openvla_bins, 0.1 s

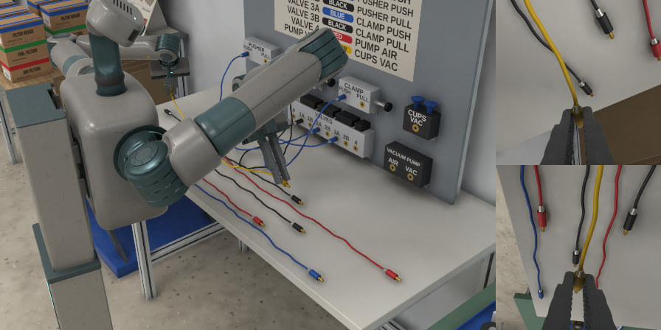R 90 35 1608, 35 94 1, 83 -31 46, 13. L -271 -263 2133, -8 41 91, -98 13 -15, 13. Base. Camera 979, -3 -86 -51

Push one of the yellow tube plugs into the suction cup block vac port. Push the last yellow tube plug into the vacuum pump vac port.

131 119 127 127 127 127 1 135 119 118 128 129 131 1 128 128 128
